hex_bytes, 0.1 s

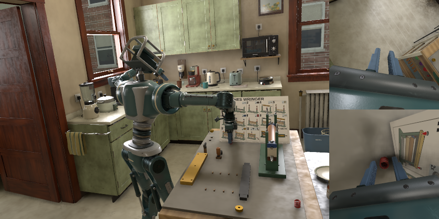R 360 618 1585, 0 100 1, 36 -1 93, 38. L -14 269 2243, 59 76 27, 41 0 -91, 20. Base. Camera 655, -2 23 97, 100 10 0

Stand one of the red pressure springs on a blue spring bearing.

800800800800800800B1A800800800800800800D1B800800800
